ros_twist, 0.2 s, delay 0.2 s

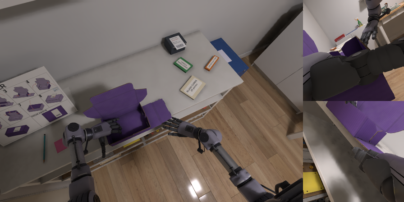R 327 -251 769, 20 16 -97, 76 60 26, 29, tips 56 104 74, 30 143 97, 5 153 102, -20 145 97, -44 120 88. L 464 88 823, -10 -37 -93, -5 93 -36, 71, tips 120 4 40, 24 -81 126, 5 -84 123, -14 -83 121, -42 -113 95. Base. Camera 215 -25 1662, 38 -18 -91, -42 -91 0

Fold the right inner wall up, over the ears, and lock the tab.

right_twist: {linear: {x: -0.003, y: 0.000, z: 0.033}, angular: {x: 0.00, y: 0.00, z: 0.00}}
right_gripper: {position: 0.029}
right_thumb: {thumb_x: 0.000, thumb_y: 0.000, thumb_z: 0.000}
right_index: {index_x: 0.000, index_y: 0.000, index_z: 0.000}
right_middle: {middle_x: 0.000, middle_y: 0.000, middle_z: 0.000}
right_ring: {ring_x: 0.000, ring_y: 0.000, ring_z: 0.000}
right_little: {little_x: 0.000, little_y: 0.000, little_z: 0.000}
left_twist: {linear: {x: 0.000, y: 0.000, z: 0.000}, angular: {x: 0.00, y: 0.00, z: 0.00}}
left_gripper: {position: 0.070}
left_thumb: {thumb_x: 0.000, thumb_y: 0.000, thumb_z: 0.000}
left_index: {index_x: 0.000, index_y: 0.000, index_z: 0.000}
left_middle: {middle_x: 0.000, middle_y: 0.000, middle_z: 0.000}
left_ring: {ring_x: 0.000, ring_y: 0.000, ring_z: 0.000}
left_little: {little_x: 0.000, little_y: 0.000, little_z: 0.000}
cmd_vel: {linear: {x: 0.000, y: 0.000}, angular: {z: 0.00}}
